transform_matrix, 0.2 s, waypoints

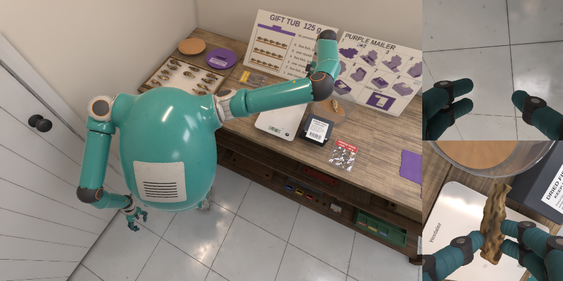R 282 -625 902, -32 3 -95, -94 -11 31, 14, tips 0 -17 145, 12 14 146, -12 15 146. L -250 251 340, -30 -11 -95, 77 -61 -17, 39, tips 0 29 146, 12 -28 146, -12 -28 146. Base. Camera -454 -212 1678, 51 4 -86, 4 -100 -3
right matrix: 0.094 -0.944 -0.316 0.282 -0.994 -0.109 0.031 -0.625 -0.063 0.312 -0.948 0.902; gripper: 0.014; thumb: 0.000 -0.017 0.145; index: 0.012 0.014 0.146; middle: -0.012 0.015 0.146
left matrix: 0.556 0.774 -0.302 -0.250 0.785 -0.608 -0.114 0.251 -0.272 -0.174 -0.947 0.340; gripper: 0.039; thumb: 0.000 0.029 0.146; index: 0.012 -0.028 0.146; middle: -0.012 -0.028 0.146
base: 0.000 0.000 0.000

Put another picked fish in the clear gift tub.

right matrix: 0.152 -0.927 -0.342 0.246 -0.985 -0.169 0.020 -0.727 -0.076 0.334 -0.939 0.902; gripper: 0.000; thumb: 0.000 -0.010 0.142; index: 0.012 0.008 0.144; middle: -0.012 0.010 0.144
left matrix: 0.554 0.777 -0.299 -0.251 0.787 -0.606 -0.116 0.251 -0.272 -0.171 -0.947 0.341; thumb: 0.000 0.028 0.145
base: 0.000 0.000 -0.001
